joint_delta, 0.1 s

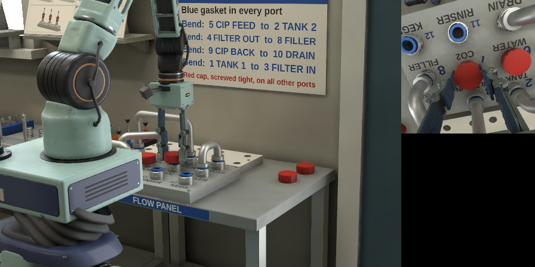R joints 12 30 26 119 -22 36 -153, 439 70 79, -1 0 -100, -3 100 0, 45. Torso joints 356. Base. Camera -889 -911 527, 81 54 -24, 55 -83 -2

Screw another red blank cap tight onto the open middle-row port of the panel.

R495509494501493491506491
